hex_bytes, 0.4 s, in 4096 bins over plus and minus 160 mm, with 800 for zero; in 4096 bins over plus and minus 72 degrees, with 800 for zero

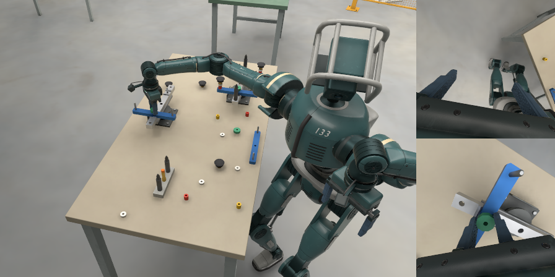R -245 949 1246, 0 100 0, -45 0 89, 32. L 350 721 513, 0 100 0, -53 0 85, 110. Base. Camera 1065, 0 67 74, 100 -1 0

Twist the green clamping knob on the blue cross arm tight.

80080180080B8027FC94C800800800800800800000800800800
